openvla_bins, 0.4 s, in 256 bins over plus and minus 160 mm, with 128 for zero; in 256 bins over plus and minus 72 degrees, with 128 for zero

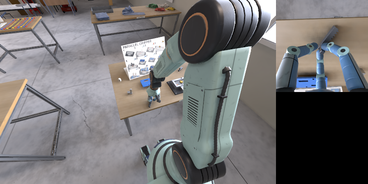R 106 55 727, -1 58 81, -97 -19 13, 11, tips 0 -20 147, 11 0 146, -9 -1 145. Base. Camera 658, 0 -58 -81

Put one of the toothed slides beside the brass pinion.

128 123 121 128 128 128 19 128 128 128 128 128 128 128 128 128 128 128 128
